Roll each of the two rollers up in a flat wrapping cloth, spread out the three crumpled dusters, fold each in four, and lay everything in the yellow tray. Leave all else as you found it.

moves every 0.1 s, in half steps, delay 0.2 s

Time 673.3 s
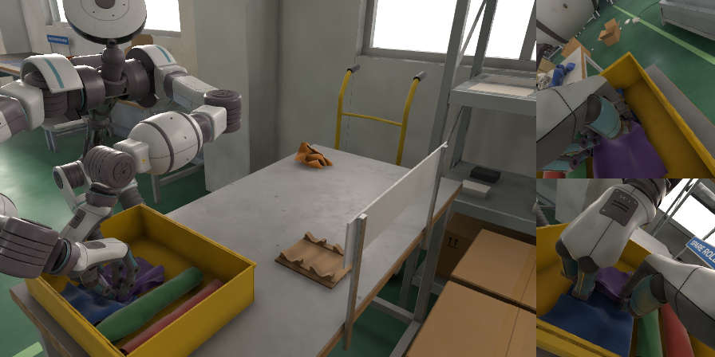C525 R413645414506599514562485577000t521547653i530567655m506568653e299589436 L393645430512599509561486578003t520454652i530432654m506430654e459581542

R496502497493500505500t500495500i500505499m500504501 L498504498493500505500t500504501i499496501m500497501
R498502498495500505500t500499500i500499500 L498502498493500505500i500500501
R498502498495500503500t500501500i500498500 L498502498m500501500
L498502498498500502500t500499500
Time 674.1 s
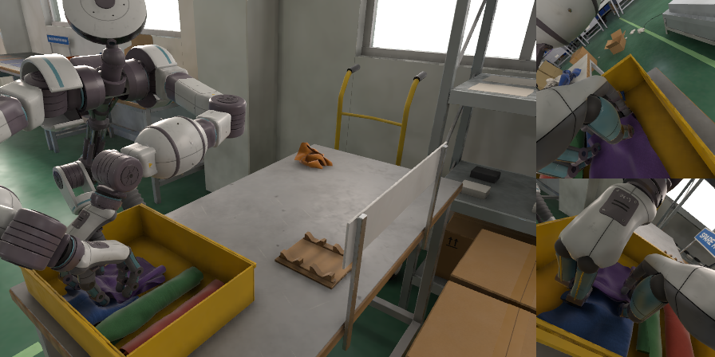C525 R412646413501600506562495578022t522537653i530579654m506580655e300588436 L392646428506600502562495578022t521463653i530421655m506421654e462585544

hold
R497494494497500504500 L497496495498500502500
R493486489493500505500e500482498 L493486491493500505500
R495472491493500505500 L493472493493500505500
R496462497 L496462497
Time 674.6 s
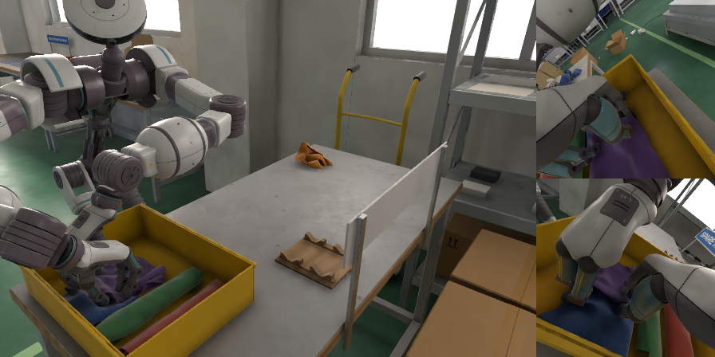C525 R412646413500600506562495578022t522537653i530579654m506580655e300588436 L392646428506600502562495578022t521463653i530421655m506421654e462586545

R504454503 L499454506e509476505
R509450507 L505450511e515466508
R515450510 L508450515
R514450512 L510450516500500502500
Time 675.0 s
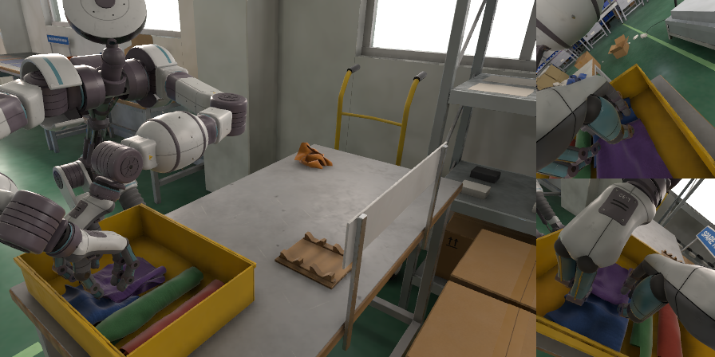C525 R411638411497600502562500578022t522537653i530579654m506580655e300584435 L391638427503600498562499578022t521463653i530421655m506421654e463583545

R516450512 L508450517
R516452512e510482497 L510452517
R516454512e515480496 L507452519
R518452513e517484496 L507452521
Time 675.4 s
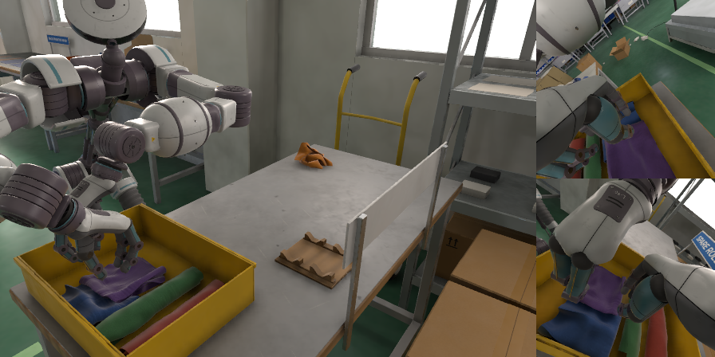C525 R414628414497600502562500578022t522537653i530579654m506580655e302582435 L393628430503600498562500578022t521463653i530421655m506421654e467577548

R520454513e519488497 L509454523
R522454513e519484497 L511456522
R519458511 L509460519
R515466510 L506466517
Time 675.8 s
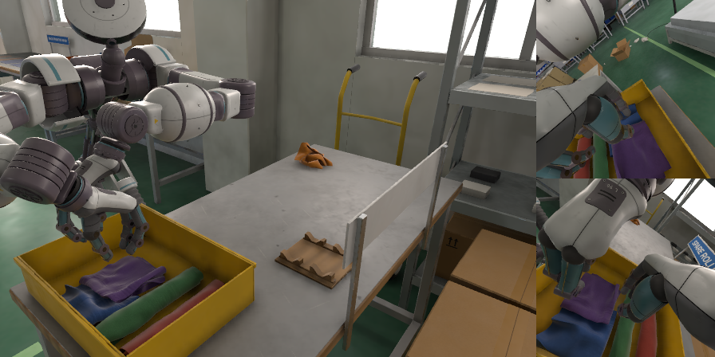C525 R418618416497600502562500578022t522537653i530579654m506580655e305578434 L394618435503600498562500578022t521463653i530421655m506421654e470572551

R511476506 L504474513
R510484503 L503482506
R504492501
L500498500
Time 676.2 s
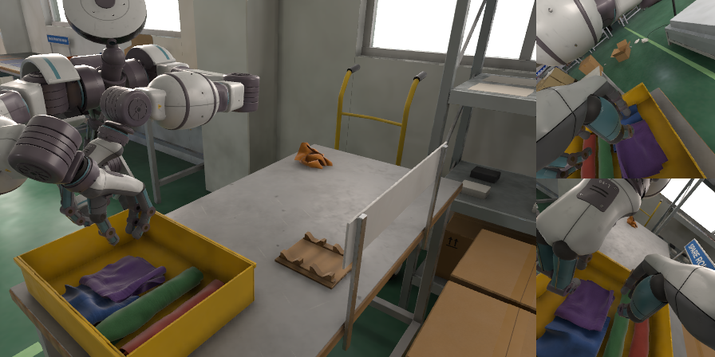C525 R421611419497600502562500578022t522537653i530579654m506580655e308576434 L396611439502600498562500578022t521463653i530421655m506421654e473568554

hold
R500500500
hold
B499503500
B496507500
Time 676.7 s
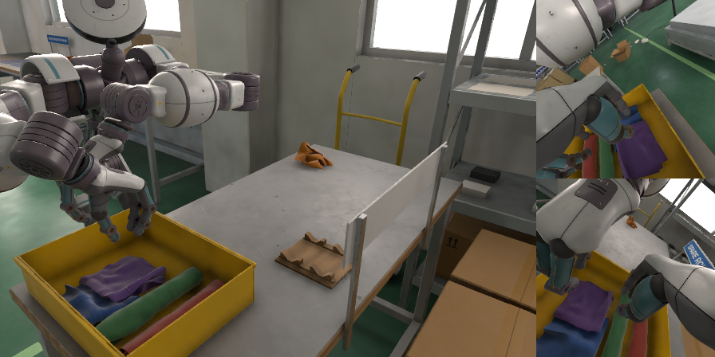C525 R421609419497600502562500578022t522537653i530579654m506580655e308576433 L396609439502600498562500578022t521463653i530421655m506421654e473568554

B493512500
B490517500
B488522500
B486526500
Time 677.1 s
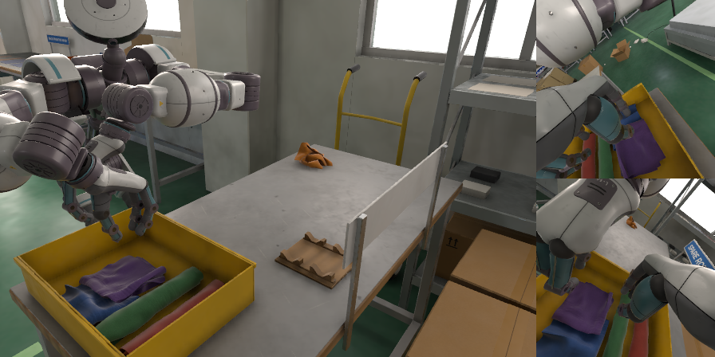C525 R422610421497600503562500578022t522537653i530579654m506580655e309576436 L396610441502600498562500578022t521463653i530421655m506421654e473568556

B484530500
B482533500
B480535499
L499498504 B479537499
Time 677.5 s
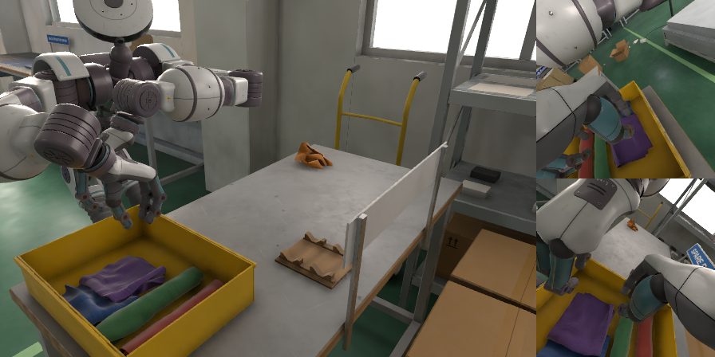C525 R424610431497600502562500578022t522537653i530579654m506580655e311576448 L398609451502600498562500578022t521463653i530421655m506421654e475568568

B479538500
B479539500
B479538500
B479537500
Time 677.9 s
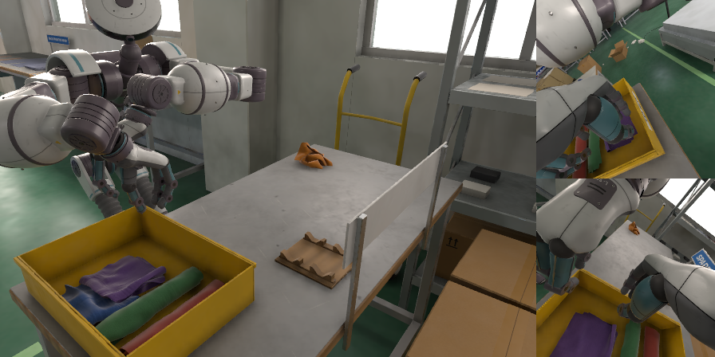C525 R426609448497600502562500578022t522537653i530579654m506580655e314576465 L401609468502600498562500578022t521463653i530421655m506421654e478568585

B480536500
B482534500
R500500500 B484530499
B485526500
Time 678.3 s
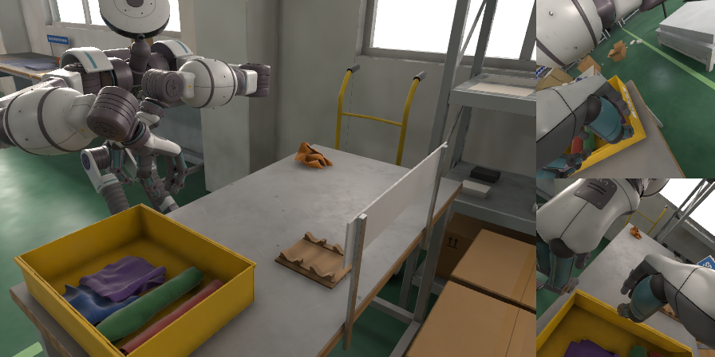C525 R430609468497600502562500578022t522537653i530579654m506580655e317576483 L404609489502600498562500578022t521463653i530421655m506421654e481568603

B487522500
B490518500
B493513500
B496508500
